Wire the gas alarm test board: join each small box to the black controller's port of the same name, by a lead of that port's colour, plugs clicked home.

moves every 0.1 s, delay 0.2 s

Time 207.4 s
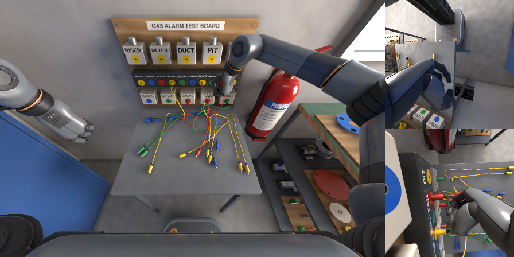C550 R524585380437553557539585464000t515544607i524548608m506544571r487541563e597541294 L408582315471572563437436544006t517470607i525437608m506456575r487460567e382517218 E500550

Rm500500497r500500497
Rm500500497
Rm500500497r500501497
Rm500500497
hold
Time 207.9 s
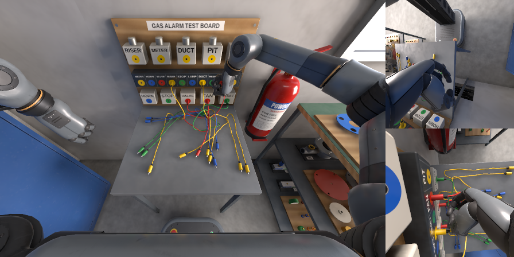C550 R524585380437553557539585464000t514544606i524548608m506544567r487541559e597541294 L408582315471572563437436544006t517470607i525437608m506456575r487460567e382517218 E500550

Rm500501498r500501499
Rr500501499
Rr500501499
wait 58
Rt505510494i499491492m500500501r500500501
Rt504499498i500501497m500499506r500499505
R501500500t503489501i501512501m500499509r500498507
Rt502487501i501513501m500501508r500499506
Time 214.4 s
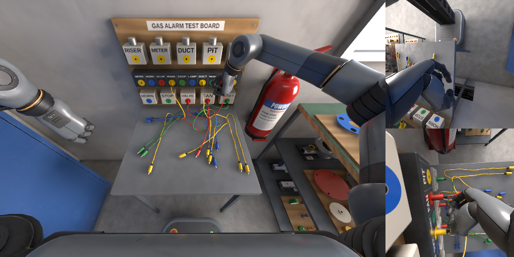C550 R524585380437553557539585464000t515543606i524549608m506544565r487542558e597541294 L408582315471572563437436544006t517470607i525437608m506456575r487460567e382517218 E500550

Ri501512502m500500506r500499505
R500500500t500494501i501509501r500499504
Rm500499502
hold
hold
